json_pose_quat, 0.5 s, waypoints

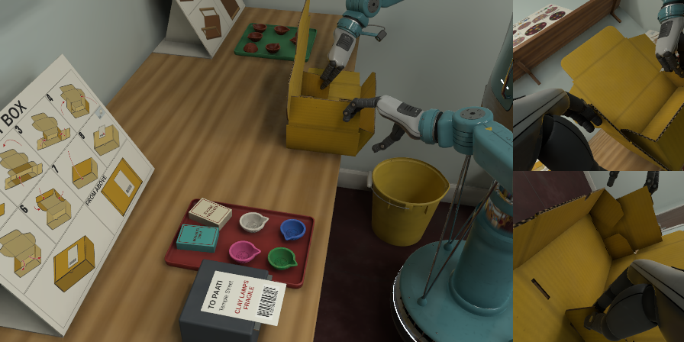R 523 -117 46, 40 1 -92, 7 100 4, 0, tips 15 41 124, 17 52 126, 6 45 63. L 412 162 103, 57 -22 -79, -73 29 -62, 72, tips 15 -3 125, 21 -90 125, 4 -90 125. Base. Camera 443 1048 700, 17 -75 -64, -98 -22 0
{"right": {"position": [0.523, -0.117, 0.046], "rotation": [0.203, 0.039, 0.978, 0.011], "gripper": 0.000, "thumb": [0.015, 0.041, 0.124], "index": [0.017, 0.052, 0.126], "middle": [0.006, 0.045, 0.063]}, "left": {"position": [0.412, 0.162, 0.103], "rotation": [0.185, -0.530, 0.782, -0.269], "gripper": 0.072, "thumb": [0.015, -0.003, 0.125], "index": [0.021, -0.090, 0.125], "middle": [0.004, -0.090, 0.125]}, "base": [0.000, 0.000, 0.000]}

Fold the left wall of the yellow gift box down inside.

{"right": {"position": [0.522, -0.120, 0.027], "rotation": [0.197, 0.042, 0.979, 0.003], "thumb": [0.021, 0.077, 0.104], "index": [0.025, 0.016, 0.103]}, "left": {"position": [0.413, 0.115, 0.092], "rotation": [0.259, -0.613, 0.688, -0.287], "thumb": [0.015, -0.004, 0.124], "index": [0.021, -0.090, 0.126], "middle": [0.004, -0.091, 0.125]}}
